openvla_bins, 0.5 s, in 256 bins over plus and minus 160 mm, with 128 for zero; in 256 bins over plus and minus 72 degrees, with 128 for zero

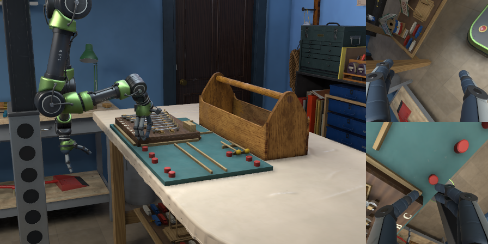R -166 58 1888, -2 98 20, -42 18 -89, 31, tips 0 -25 145, 12 24 147, -12 24 147. L -573 218 2440, 50 77 41, -52 64 -57, 126, tips 0 75 145, 12 -74 147, -12 -74 147. Base. Camera 1528, 0 -97 -23

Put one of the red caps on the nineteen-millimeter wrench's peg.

129 134 124 128 129 128 65 128 128 128 128 128 128 128 128 128 128 128 128 128 128 128 255 128 128 128 128 128 128 128 128 128 128 128 128
